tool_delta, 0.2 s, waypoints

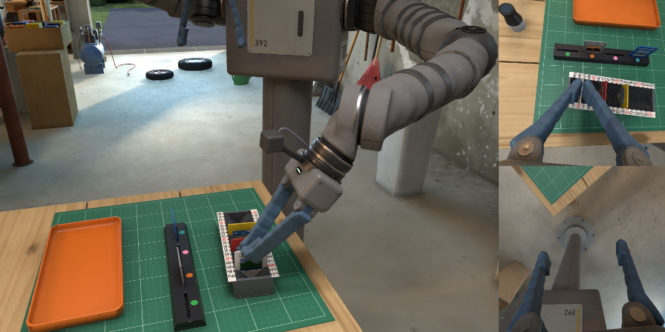R -85 132 973, 0 100 0, -98 0 21, 124. L 3 371 520, -60 80 -8, -14 0 99, 0. Camera 436, 0 41 91, 100 0 0

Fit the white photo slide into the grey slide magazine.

L495500506500500500499
